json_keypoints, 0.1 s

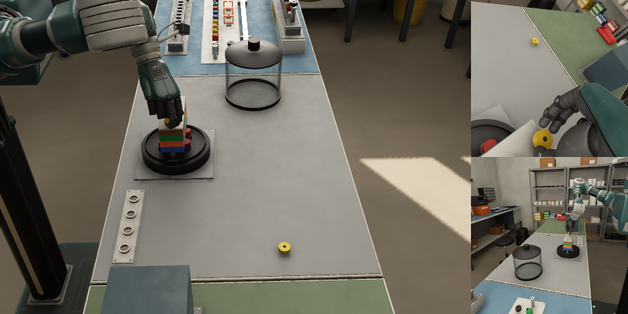R 397 -94 161, 0 0 -100, 46 -89 -1, 22, tips 15 28 125, 24 64 126, 6 65 125, -10 40 66, -21 39 60. Base. Camera 537 -1034 832, 1 76 -65, 100 -2 0
{"arm": {"points": [397.2, -94.2, 281.0, 387.3, -75.1, 161.1, 406.7, -112.2, 160.9], "thumb": [15.0, 27.9, 124.9], "index": [24.0, 64.2, 125.6], "middle": [5.9, 65.4, 125.3], "ring": [-9.7, 40.2, 65.9], "little": [-21.4, 38.7, 59.7]}, "base": [0.0, 0.0, 0.000]}

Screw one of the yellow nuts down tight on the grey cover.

{"arm": {"points": [395.7, -92.2, 276.7, 383.6, -79.8, 156.7, 407.9, -105.2, 156.8], "thumb": [15.0, 28.9, 124.9], "index": [24.0, 58.2, 125.6], "middle": [5.9, 60.4, 125.3], "ring": [-9.7, 40.3, 65.5], "little": [-21.2, 38.7, 59.7]}, "base": [0.1, 0.0, 0.000]}
